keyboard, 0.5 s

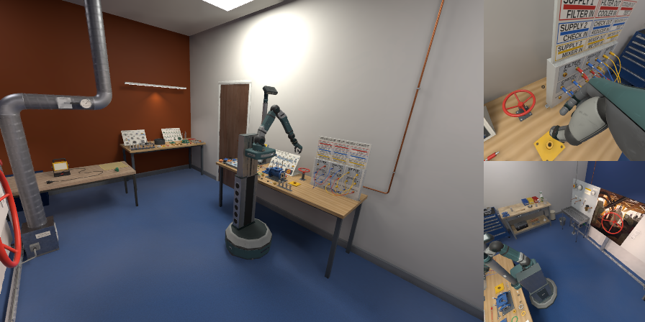R 670 528 2256, 0 87 49, 93 18 -32, 13, tips 15 27 125, 15 67 125, 6 44 74. Base. Camera 1711, 2 28 96, 100 -5 0

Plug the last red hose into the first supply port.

B -118 -2 1.7
